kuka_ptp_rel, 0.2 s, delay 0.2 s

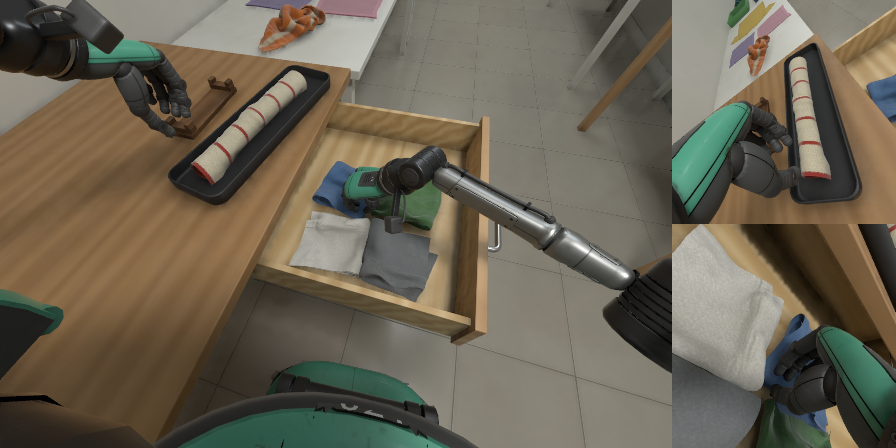R joints 59 23 -71 85 61 -49 -31, 518 47 741, 21 -4 -98, 16 99 0, 10, tips 15 34 125, 21 59 124, 4 60 125, -13 60 122, -27 62 109. L joints 54 105 -38 134 77 -56 43, 436 332 1010, 8 -1 -100, -100 0 -8, 26, tips 15 -26 124, 21 -68 125, 4 -67 125, -13 -68 122, -28 -70 109. Torso joints 222. Base. Head 11 49. Camera 138 16 1259, 53 13 -84, 20 -98 -3

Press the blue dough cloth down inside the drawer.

R: GRIP(10.1)
L: GRIP(26.1)
